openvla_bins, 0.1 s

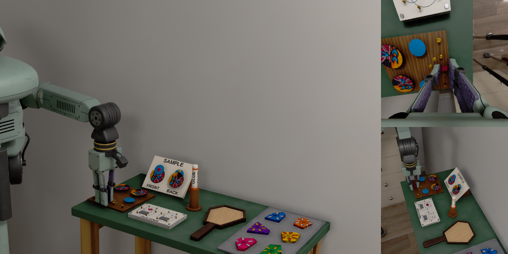R -247 203 1840, -3 96 29, -66 20 -72, 19. Camera 757, 3 -96 -29

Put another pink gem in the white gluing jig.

128 129 128 128 131 129 40
